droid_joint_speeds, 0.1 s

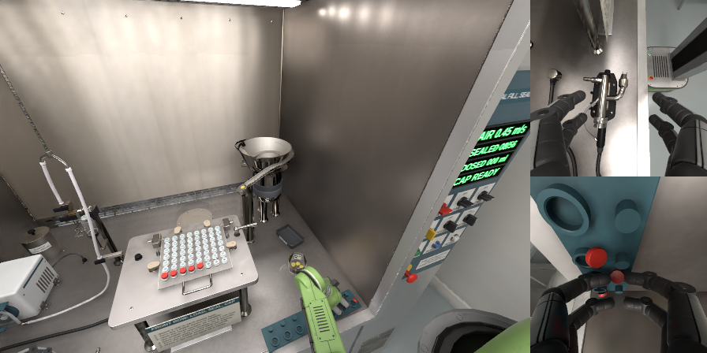R joints 16 -23 55 55 -10 -90 12, 437 -451 26, 4 -62 -79, 100 7 0, 15, tips 18 -16 130, 18 15 131, -18 13 130, -18 -13 130. L joints 41 12 72 7 80 -143 19, 465 412 155, -1 -50 -87, -100 1 0, 94, tips 19 55 146, 18 -55 147, -18 -55 146, -18 55 146. Torso joints 744. Base. Head -21 31. Camera 117 -31 834, 80 -31 -52, -36 -93 0

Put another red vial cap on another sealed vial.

[0.00, 0.00, 0.00, 0.00, 0.00, 0.00, 0.00, 1.00, 0.000, 0.011, -0.006, 0.000, -0.014, -0.004, 0.000, -0.021, -0.003, 0.000, 0.021, -0.003, 0.00, 0.00, 0.00, 0.00, 0.00, 0.00, 0.00, 0.25, 0.000, 0.000, 0.000, 0.000, 0.000, 0.000, 0.000, 0.000, 0.000, 0.000, 0.000, 0.000, 0.000, 0.000, 0.000, 0.00, 0.00, 0.00]
